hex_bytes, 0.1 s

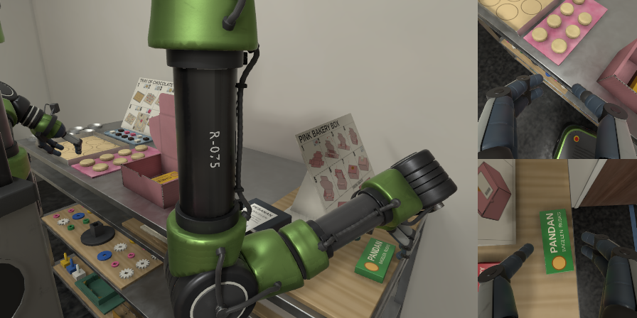R 303 391 552, 36 87 35, 78 -7 -62, 74, tips 0 -46 145, 12 45 147, -12 45 147. L -522 322 905, 5 79 61, 100 0 -8, 44, tips 0 31 145, 12 -30 146, -12 -29 146. Base. Camera 463, 1 35 94, 100 -2 0

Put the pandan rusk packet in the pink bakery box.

7DC7F785A800800800691800800800800800800800800800800800800800800800A5C800800800800800800800800800800800800
